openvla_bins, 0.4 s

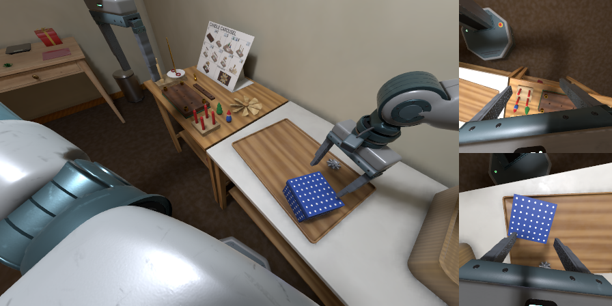R 295 71 459, -1 62 78, -35 -74 58, 101. L -279 -256 477, 0 62 79, -86 -40 31, 128. Base. Camera 526, 0 -61 -79

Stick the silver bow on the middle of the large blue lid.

180 94 165 129 109 101 156 128 128 128 128 128 128 255 128 128 128
